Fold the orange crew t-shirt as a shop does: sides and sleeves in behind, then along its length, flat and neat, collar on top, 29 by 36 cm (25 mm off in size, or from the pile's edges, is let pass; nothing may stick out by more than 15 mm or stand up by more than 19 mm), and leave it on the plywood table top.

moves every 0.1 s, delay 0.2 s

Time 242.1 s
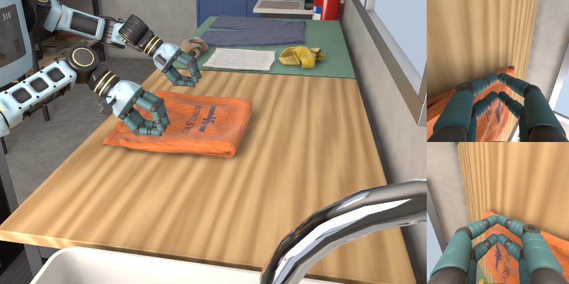C528 R464607469577561482441579514000t519494629i519505630m481505630r481494629e368591427 L481607547577561481560421486000t519507630i519495630m481494630r481506630e410592627

Rt500504498i500490494m500491495r500509495 Lt500490494i500519488m500518488r500482489
Rt500497501i500500499m500501500r500499500 Lt500497498i500509495m500509495r500492495
R499500500i500501500m500501500r500498500 L498499500t500503501i500499500m500499500r500502500
R502502498m500501500 L491501503t500503501i500498500m500499500r500502500
R505506497 L484504506m500499500r500502500
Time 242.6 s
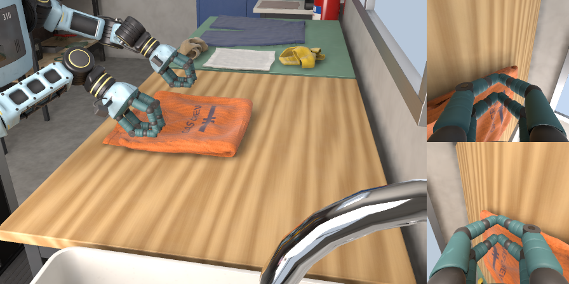C528 R463608469577561482440579514000t519492629i519505629m481506630r481493629e367591427 L480608548577562482560421486000t519507629i519496629m481495629r481506629e410592627

R507510496t500508496i500487493m500488493r500512493 L480507507t500498498i500505497m500504497r500496497
R507512497t500517490i500474482m500475482r500525483 L481508507t500487493i500520488m500519488r500481488
R506512498t500520487i500470477m500471477r500529478 L486510504t500479487i500531477m500530477r500470478
R503512499t500513492i500479485m500480486r500520486 L491511501i500528478m500528478r500472479
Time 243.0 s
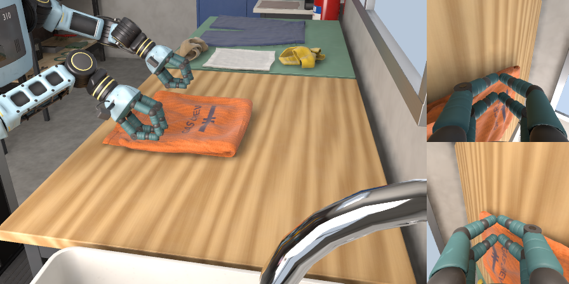C528 R465610468577561482440579514000t519492629i519505629m481506629r481493629e367591428 L476609549577561482560421486000t519509629i519494629m481493629r481508629e408592630

R501511499t500506497i500488493m500489494r500511494 L495512499t500487493i500520486m500519487r500481487
R499511499t500499500i500498498m500499499r500501499 L497512498t500494497i500511493m500510494r500490494
R499510500t500496501i500504501m500504501r500496501 L498511498t500487493i500520486m500520487r500480487
R499509501t500496501r500496501 L499511498t500480488i500530476m500529477r500470478
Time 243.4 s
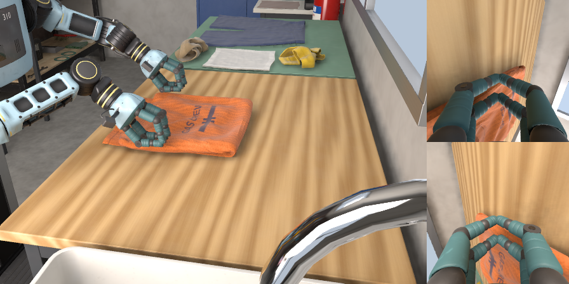C528 R467615468577561482440579514000t519493628i519504628m481505628r481494628e367593428 L473614550577562482560421486000t519507628i519497628m481495627r481506627e406594631

R499506502 L499508498t500479488i500530477m500530477
R499503502t500508497i500488494m500488494r500512495 L499505499t500479488i500530477m500531477r500470478
R500501503t500519491i500474483m500474484r500526484 Lt500479488r500469478
R500500503t500524487i500468476m500468477r500533477 Li500531477m500531478
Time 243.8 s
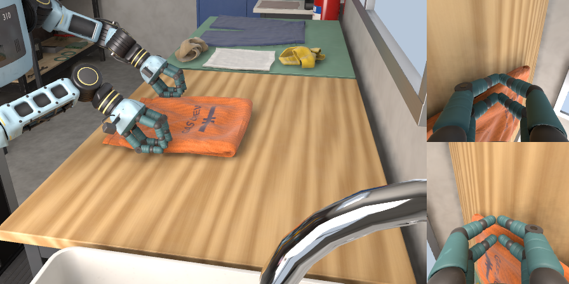C528 R467618468577561482440579514002t519489629i519507629m481508629r481490628e367594429 L473617549577562482560421486000t519507627i519497628m481496627r481505627e405595631

R500500504 Lt500478488
R500500504i500470477m500470478r500531478 Lm500532477r500468478
R500499504t500521488i500469477 Li500532476r500468477
R500499504t500522488m500469478r500531478
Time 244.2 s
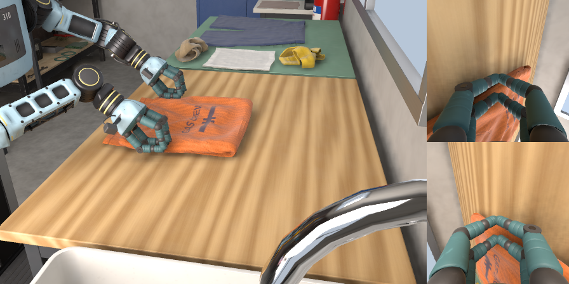C528 R467618469577561482440579514000t519493628i519503627m481504627r481495627e367594429 L472618549577562482560421486000t519506628i519497628m481496628r481505628e405595631

R500499503 Lt500478487i500533475m500533475r500467476
Rr500532477
R499499502t500523487i500468476m500468477 Li500533475m500533475
R499498501
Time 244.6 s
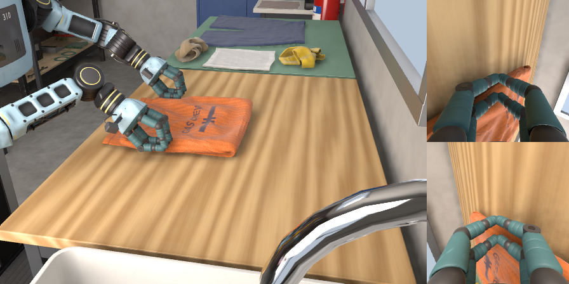C528 R467618470577561482440579514000t519494629i519503628m481504628r481495628e368595430 L472618549577562482560421486000t519506628i519496629m481496629r481505629e405595631

R499493501i500467476r500533477 L499495500
R499488500r500533476 L499490500
R499482500t500523486i500467475m500468476e505490498 L499483500
R499477499 L499478501
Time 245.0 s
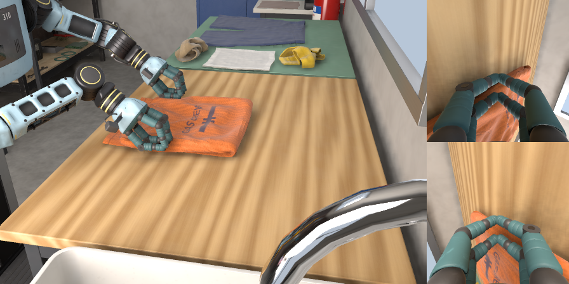C528 R467617471577561482440579514000t519494629i519503629m481504629r481495629e369594430 L472617549576562482560421486000t519506629i519497629m481495629r481505629e406595631

R498478499501499500500t500518490i500474482m500474482r500527482 L499478501500501500500t500482491i500527482m500527482r500474483
R498481499502498501500t500506497i500491495m500490495r500510495 L499481501499502501500t500494498i500510495m500510495r500490495
R496485498502497501500t500496501i500507501m500505501r500496501 L499485502499503501500t500504502i500495501m500496501r500504501
R495485496502496501500t500492502i500511502m500510502r500491502 L498485504498503502500t500507502i500490502m500491502r500509502
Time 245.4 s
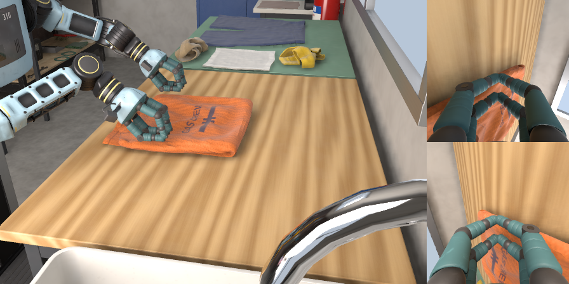C528 R467610471577562483440579514000t519493629i519503629m481504629r481495629e370591429 L472610550576562481560421486000t519506629i519496629m481495629r481505629e407592631

R491484495503496501500 L498483506498504502500t500507501
R488482493503495501500t500494501i500508501m500508501r500492501 L497482508498505502500t500506501i500492501m500493501r500507501e497486513
R485481491504495501500r500496500 L496481510497505502500
R482481489504494502500t500497500i500504500m500504500r500496500 L495482513497505503500t500503500i500497500m500497500r500503500
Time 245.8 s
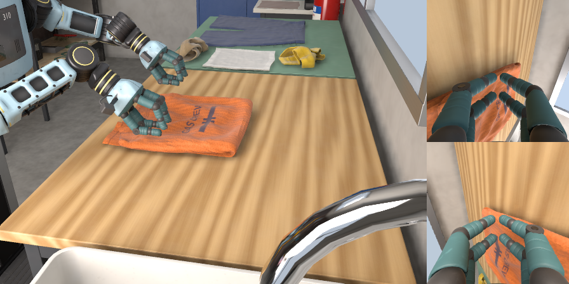C528 R465605469577563488438578514010t519486631i519512631m481513631r481487631e367588426 L472605551574563477561423485008t519513631i519488631m481488631r481512631e406589634

R479482486504495502500m500502500r500498500 L494481516497505503500i500498500m500498500
R475482484504494502500t500497500i500503500m500503500r500497500 L493482519497506503500t500503500i500497500m500497500r500503500
R472483483504494502500t500499500m500501500r500499500 L492483521497506503500
R471484482504494502500t500498500i500503500m500503500r500497500 L492484523497506503500t500503500i500496500m500496500r500504500
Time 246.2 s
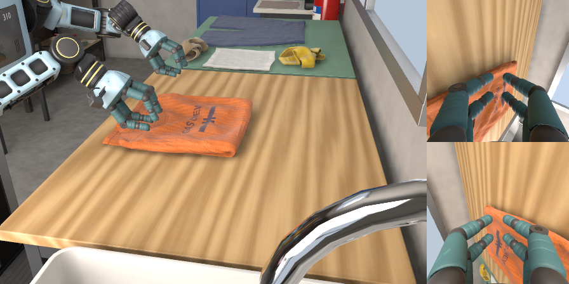C528 R460599466576565495436576514017t519483631i519516631m481516631r481484631e362585421 L471599555571564471563424484015t519516631i519485631m481485631r481515631e404585639

R470485481504494502500m500502500r500498500 L491485523497506503500
R470487480504494502500t500497500i500503500m500503500r500497500 L491486524497506504500t500503500i500497500m500496500r500504500
R470489480504494502500 L490488524497506504500i500498500
R471490480504494502500t500497500i500503500m500503500r500497500 L490490524497506503500t500503500i500497500m500497500r500503500
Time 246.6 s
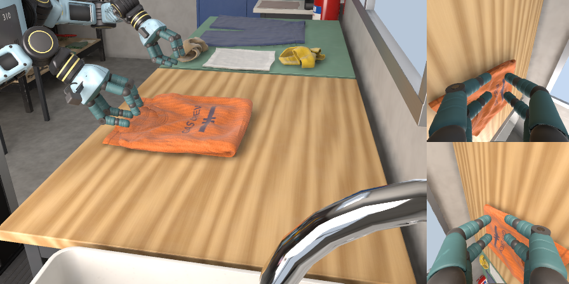C528 R450594460575566504434574513021t519481631i519519631m481519631r481481631e350580415 L468594562566566463564425482021t519519631i519481631m481481631r481519631e397579647

R473492481504495502500 L490492523497505503500
R475493482504495501500t500497500i500504500m500504500r500496500 L491493522497505503500t500503500i500496500m500497500r500503500
R479495484503496501500i500503500 L492495520497504503500
R482496486503496501500t500496500i500504500m500504500r500496500 L493496518498504502500t500504500i500496500m500496500r500504500
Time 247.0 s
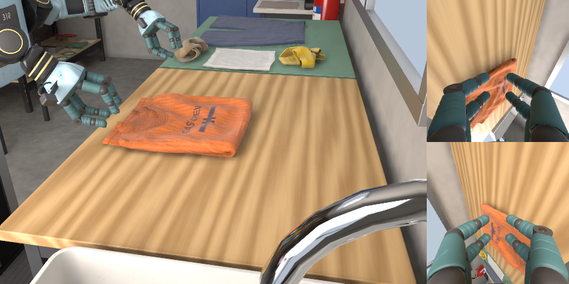C528 R439590453573567513432572511028t519478631i519522631m481522631r481478631e331569410 L465590571559567456566428479028t519522631i519478631m481478631r481522631e386568656

R485497488503496501500 L493498516498504502500
R487498490502496501500t500498500 L494498514t500502500m500498500r500502500
L495499509499502501500
R495500497501499501500
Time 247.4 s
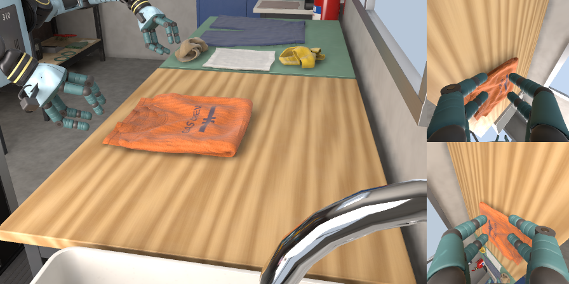C528 R432589449572567519431571511036t519474631i519526631m481526631r481474631e322561410 L463589577555567451567429478035t519526631i519474631m481474631r481526631e379561659

hold
hold
hold
R507501507499501499500t500503500i500497500m500497500r500503500
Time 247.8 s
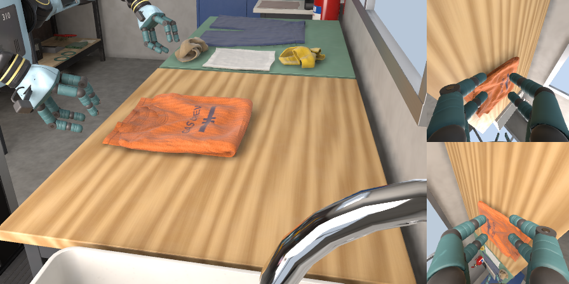C528 R431589448571568521430570510036t519474631i519526631m481526631r481474631e320560411 L462589579554567450567429478036t519526631i519474631m481474631r481526631e377560659

R515502514498502499500t500505498i500493498m500493498r500507498
R523503521497503499500t500505500i500495500m500495500r500505500
R528504524497505499500t500505500i500495500m500495500r500505500
R530506527497505498500i500497501m500497501r500503501
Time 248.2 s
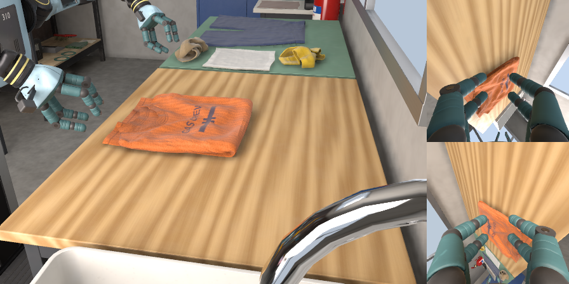C528 R434589450571567519430571510030t519477630i519523630m481523631r481477631e328567410 L462589579554567450567429478036t519526631i519474631m481474631r481526631e377560659

R531508529496506498500t500504500i500496500m500496500r500504500
R532510530496506498500t500505500i500496500m500495500r500505500e552527517
R532512530495506498500i500495500m500495500r500505500
R532514529495507497500t500504500m500495500r500505500
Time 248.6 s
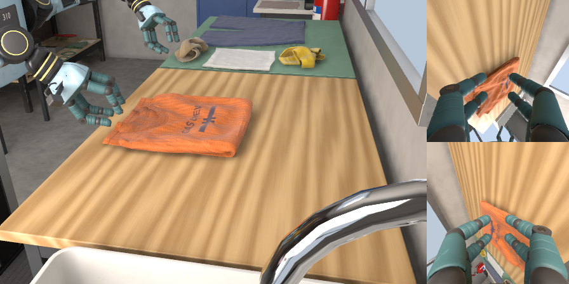C528 R445592459573567512432572512021t519482631i519519631m481519631r481481631e346579413 L462589579554567450567429478036t519526631i519474631m481474631r481526631e377560659

R530516527495507497500t500505500i500496500m500495500r500505500
R527517525495507497500i500495500m500495500r500505500
R524518523495506497500t500505500m500495500r500505500
R521519520495506498500t500505500i500495500m500495500r500505500
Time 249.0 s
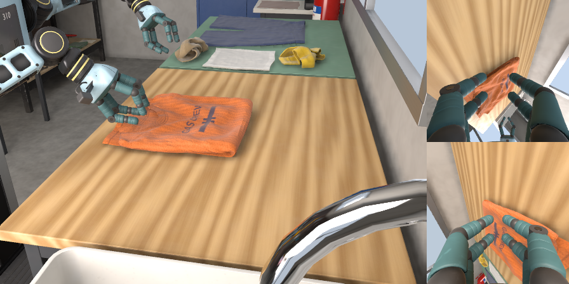C528 R457597468575566502434574513011t519487631i519514631m481513631r481487631e362585421 L462589579554567450567429478036t519526631i519474631m481474631r481526631e377560659

R518520517496506498500t500505500i500495500m500495500r500505500
R515520514496506498500t500505500i500495500m500495500r500505500
R511520511496506498500i500495500m500496500r500504500
R508519508496506498500t500502499i500496499m500496499r500504499
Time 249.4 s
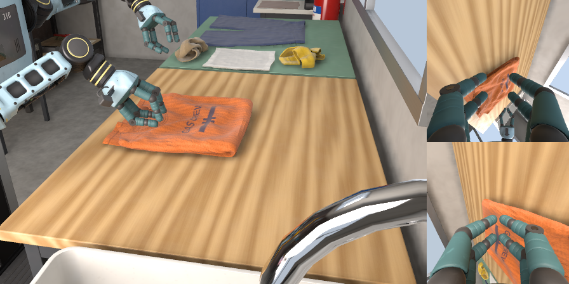C528 R465604475576564493437576513000t519493631i519509631m481508631r481492631e370590429 L462589579554567450567429478036t519526631i519474631m481474631r481526631e377560659

R505517505496505498500t500511495i500483492m500483492r500517492
R502515504497504498500t500506498i500491496m500490496r500510496
R501513502498503499500t500504499i500495498m500494498r500506498
R500513501499502499500
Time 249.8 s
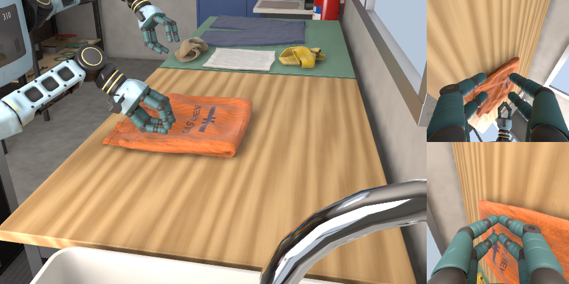C528 R469610477577562485439578514000t519495631i519506631m481506631r481494631e373593433 L462589579554567450567429478036t519526631i519474631m481474631r481526631e377560659

R499514499t500503498
R499514499m500495497r500505497
R499513499
R499511499m500494497r500506497
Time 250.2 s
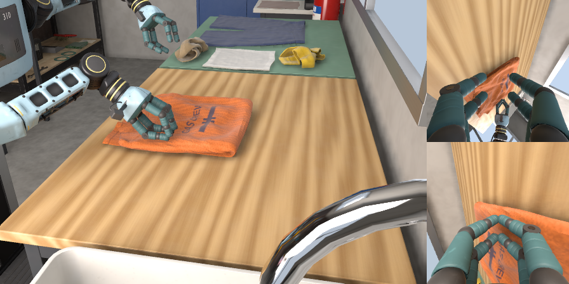C528 R469615478577561482440579514000t519495631i519507631m481506632r481494632e373595434 L462589579554567450567429478036t519526631i519474631m481474631r481526631e377560659

R499508500t500512494i500481490m500481490r500519490
R499505500t500522487i500468478m500468478r500532478
R499502501t500526483i500463471m500463471r500537471
R499501502
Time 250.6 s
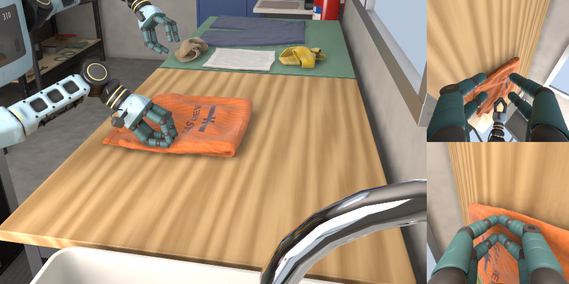C528 R469619478577561482440579514000t519495630i519506631m481505631r481494631e372596435 L462589579554567450567429478036t519526631i519474631m481474631r481526631e377560659

R499500503
R500500504t500524484
R500499505
R500499505
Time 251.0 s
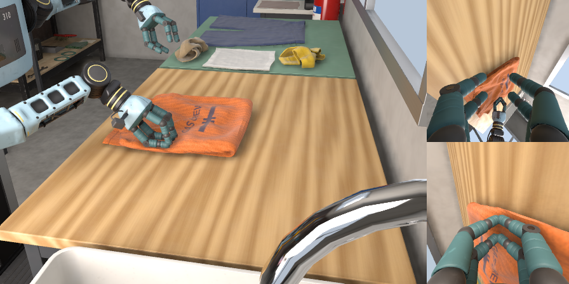C528 R469620479577561482440579514000t519497630i519506631m481504631r481495631e373596435 L462589579554567450567429478036t519526631i519474631m481474631r481526631e377560659

R500499505e505497503
R500500504e505496502
R500500503
hold
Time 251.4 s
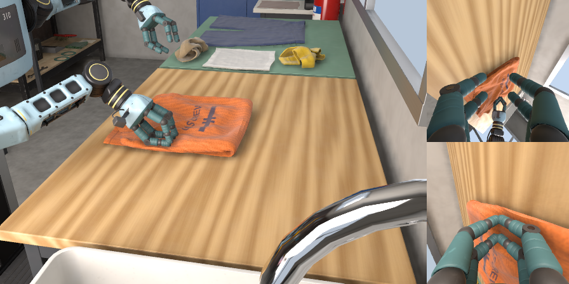C528 R469619480577561482440579514000t519497630i519506631m481504631r481495631e374596436 L462589579554567450567429478036t519526631i519474631m481474631r481526631e377560659

hold
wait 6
R499500501
hold
hold
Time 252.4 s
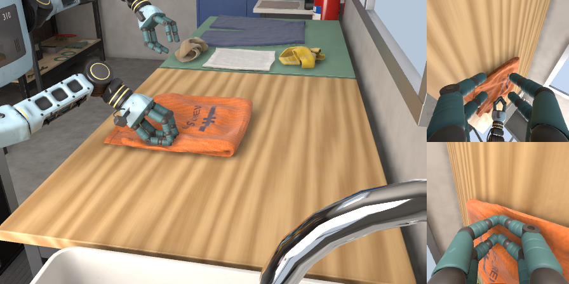C528 R470620481577561482440579514000t519497630i519506631m481504631r481495631e375595436 L462589579554567450567429478036t519526631i519474631m481474631r481526631e377560659

R499499501
R499497500
R499494500
R499490500
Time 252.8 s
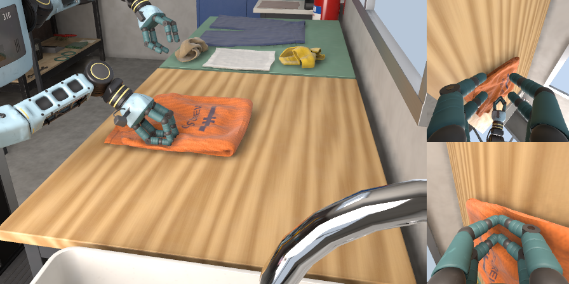C528 R470619482577561482440579514000t519497630i519506631m481504631r481495631e375595437 L462589579554567450567429478036t519526631i519474631m481474631r481526631e377560659

R499486499
R499482499
R499478498i500464472r500536472
R499479498t500517490i500472481m500472481r500528481
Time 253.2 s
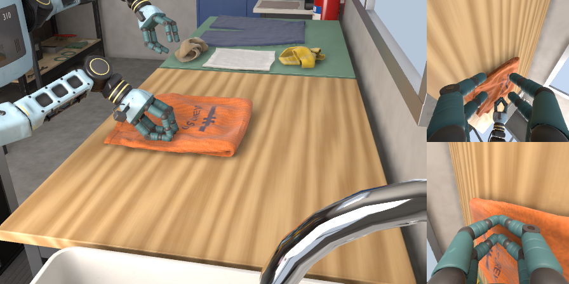C528 R470616482577562482440579514000t519497630i519506631m481504631r481495631e375594437 L462589579554567450567429478036t519526631i519474631m481474631r481526631e377560659

R498483498501499501500t500502497i500491494m500492494r500509494
R496485497502498501500t500491501i500506500m500508500r500493500
R494485496502497502500t500490501i500508500m500509500r500491500
R492484493503496502500t500489501i500511501m500511501r500489501
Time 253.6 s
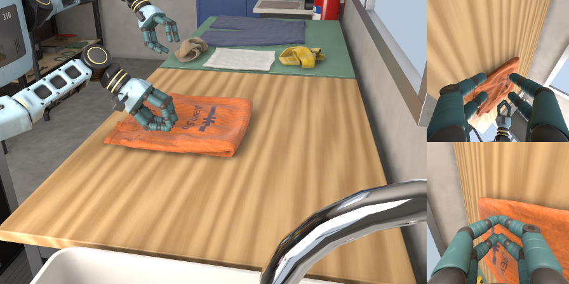C528 R469609481577562484439578514000t519494630i519506630m481506630r481494630e376592436 L462589579554567450567429478036t519526631i519474631m481474631r481526631e377560659

R489482491503496502500t500492501i500509501m500509501r500491501
R486481488503496502500t500495500i500506500r500494500
R482480486503496502500t500495500i500506500m500506500r500494500
R478481483504496503500t500497500i500504500m500504500r500496500
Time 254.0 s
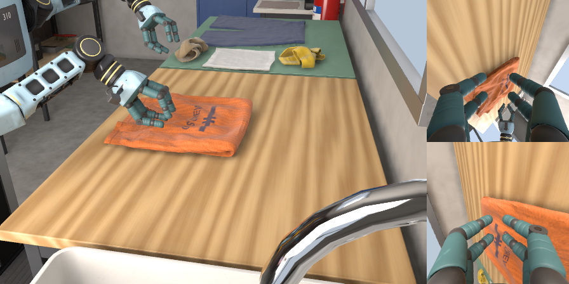C528 R466603479576564489437576514018t519483631i519517631m481517631r481483631e374589431 L462589579554567450567429478036t519526631i519474631m481474631r481526631e377560659

R475481480504496503500t500496500i500505500m500505500r500495500
R472481478504496503500i500503500m500503500r500497500
R469481476504495502500t500496500i500504500m500504500r500496500
R466482474504495503500
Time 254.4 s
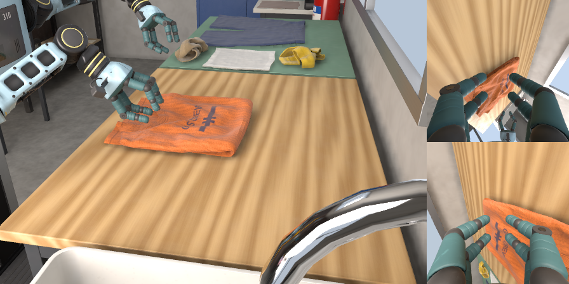C528 R458596473574567496434574514027t519478631i519522631m481522631r481478631e366586424 L462589579554567450567429478036t519526631i519474631m481474631r481526631e377560659

R465482472504495503500t500496500i500504500m500504500r500496500
R464484471504495503500
R463485471504495503500t500496500i500505500m500505500r500495500
R463487471504496503500t500497500
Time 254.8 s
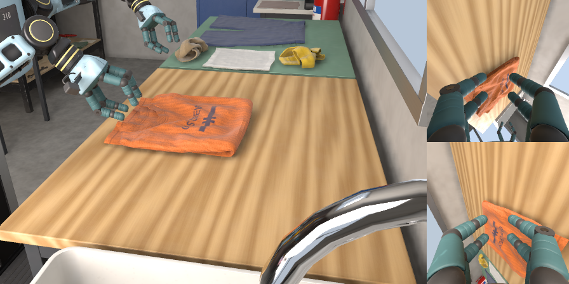C528 R447591465572569503431571514034t519475631i519525631m481525631r481475631e356582417 L462589579554567450567429478036t519526631i519474631m481474631r481526631e377560659

R463488472504496503500t500495500i500505500m500505500r500495500
R465490473504496503500
R467491475504495503500t500495500i500505500m500505500r500495500
R470493476504496503500
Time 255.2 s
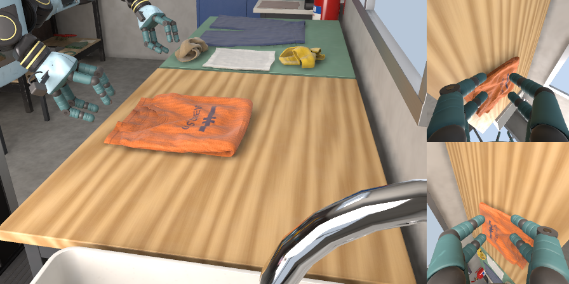C528 R433586455570571511428569513044t519470631i519530631m481530631r481470631e332569410 L462589579554567450567429478036t519526631i519474631m481474631r481526631e377560659

R472494478503496502500t500495500i500505500m500505500r500495500
R476495481503496502500t500497500e460467510
R479496483503497502500t500495500i500505500m500505500r500495500e469475511
R482497485503497502500t500497500e474485509
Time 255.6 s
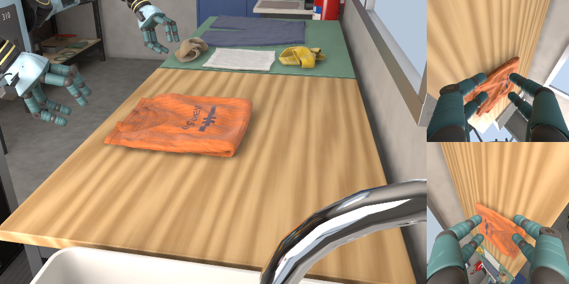C528 R423584448567572517426566512053t519465631i519534631m481535631r481466631e314554412 L462589579554567450567429478036t519526631i519474631m481474631r481526631e377560659

R485498487e481489508
R490499492502498501500e488494505
hold
hold
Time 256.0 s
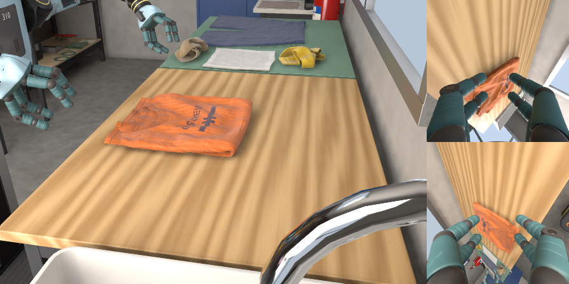C528 R417584443565573521424564512059t519462631i519538631m481538631r481462631e307549416 L462589579554567450567429478036t519526631i519474631m481474631r481526631e377560659

hold
hold
R499498500t500498500i500502500m500502500r500498500 L498497501t500503500i500498500m500497500r500503500
R499496500t500496500i500504500m500504500r500496500 L497495502500500501500t500505500i500495500m500495500r500505500
R499494500 L496493503r500505500
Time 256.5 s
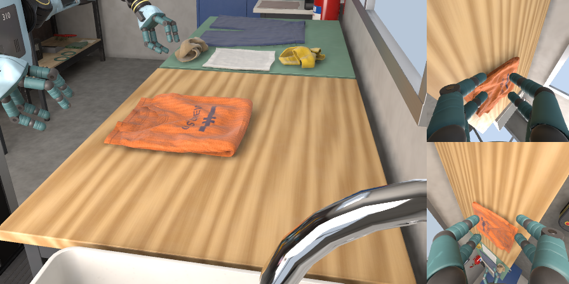C528 R417584443565573522424564512060t519462631i519538631m481538631r481462631e306549416 L462588579554567450567429478037t519526631i519473631m481474631r481526631e377560659

R499493501t500496500i500504500m500504500r500496500 L496491504t500505500i500495500m500495500r500505500
R498492501i500503500r500497500 L496490504t500504500i500495500m500495500r500505500
R498491500t500496500i500504500m500504500r500496500 L495489504500500501500t500505500i500495500m500494500r500506500
R499490500 L495488504t500504500i500495500
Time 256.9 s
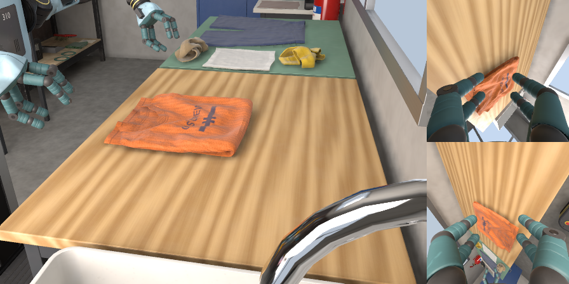C528 R417581443565573522424564512069t519457631i519542631m481542631r481458631e307549416 L461586580554568450568430478048t519532631i519468631m481468631r481532631e376559660

R499490500t500496500i500504500m500504500r500496500 L495488504t500505500i500495500m500495500r500505500
R499490500 L495488504500500501500t500504500i500495500m500496500r500504500
R499490500t500497500i500504500m500504500r500496500 L494487505t500505500i500494500m500494500r500506500
R499489500 L494486505500500501500t500504500
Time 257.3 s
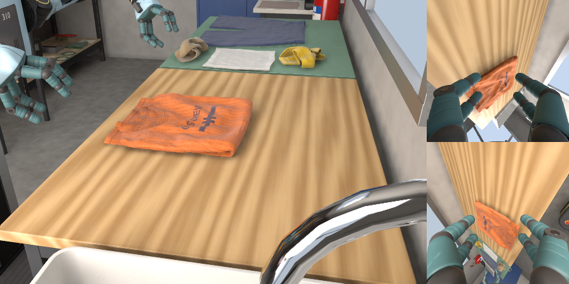C528 R417578443565573522424564512076t519454631i519546631m481546631r481454631e307550415 L459582582553569450569431478059t519538631i519463631m481463631r481537631e375557660

R499489501t500497500i500504500m500504500r500496500 L494486505500500501500t500505500i500494500m500494500r500506500
R499488501t500497500 L494486505t500504500
R499488500t500496500i500504500m500504500r500496500 L494486505501500501500t500506500i500494500m500494500r500506500
R499488500 L493486505501500502500
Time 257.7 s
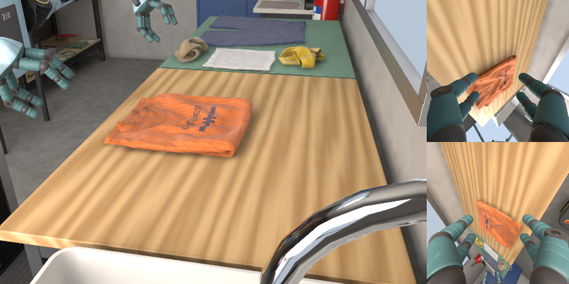C528 R417575443565573522424564512082t519451631i519549631m481549632r481451631e308550415 L458578583552569450570432478068t519542631i519458631m481458631r481542631e373556660

R499488500t500496500i500504500m500504500r500496500 L493485505t500506500i500494500m500494500r500506500
R499489500 L493486505
R499489500t500496500i500504500m500504500r500496500 L494486505500500501500t500505500i500494500m500494500r500506500
R499489500t500498500 L494486505500500501500
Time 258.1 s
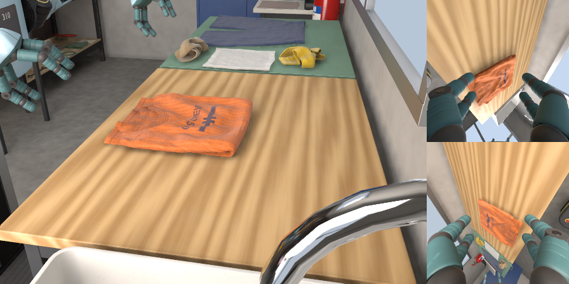C528 R417570443565573522424564512090t519446631i519553631m481553632r481447632e309551414 L456572585551571451571433477081t519549631i519452631m481452631r481548631e372555660

R499488500t500497500i500504500m500504500r500496500 L494487505t500505500i500494500m500494500r500506500
R499489501 L495487505500500501500
R499490501t500496500i500504500m500504500r500496500 L495488504t500505500i500495500m500494500r500506500
R499490500 L495488504500500501500r500504500
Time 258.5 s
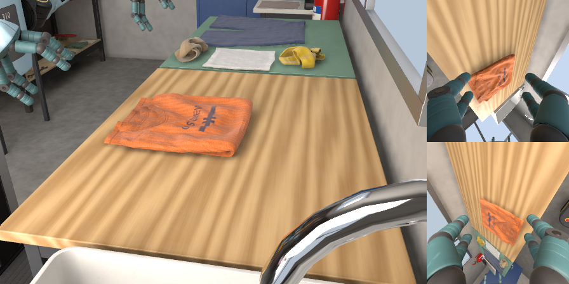C528 R417567443565573522424564512096t519444631i519556631m481556632r481444632e311552414 L454568587550571451572434477090t519553631i519447632m481447632r481553631e372555660

R500491500t500496500i500504500m500504500r500496500 L495488504500500501500t500505500i500495500m500495500r500505500
R499491500t500498500 L495489504
R499492500t500497500i500503500m500503500r500497500 L495491503500500501500t500505500i500494500m500495500r500505500
R499493500 L495492503
